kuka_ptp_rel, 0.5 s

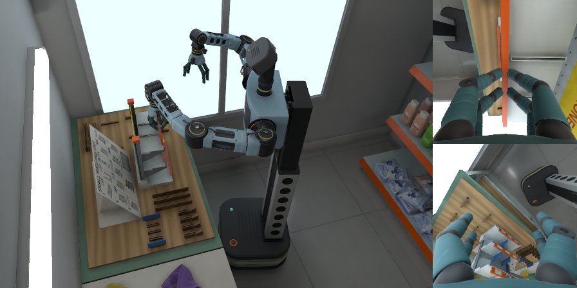R joints -6 82 30 123 100 -108 -116, 357 -362 329, 7 12 -99, -86 50 0, 103, tips 18 -60 131, 19 59 131, -19 59 131, -19 -59 131. L joints 93 0 -81 57 87 -99 -111, 532 -30 287, 0 0 -100, 98 20 0, 3, tips 18 10 131, 19 -10 131, -19 -9 130, -19 10 130. Torso joints 778. Base. Camera 318 1333 1611, -3 -68 -73, -100 2 2

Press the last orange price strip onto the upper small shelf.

R: PTP_REL {A1 -0.01, A2 0.07, A3 -0.05, A4 -0.03, A5 0.03, A6 0.07, A7 -0.01}
R: GRIP(103.1)
L: PTP_REL {A1 -0.84, A2 0.13, A3 -0.30, A4 0.26, A5 -0.50, A6 0.68, A7 0.04}
L: GRIP(0.0)
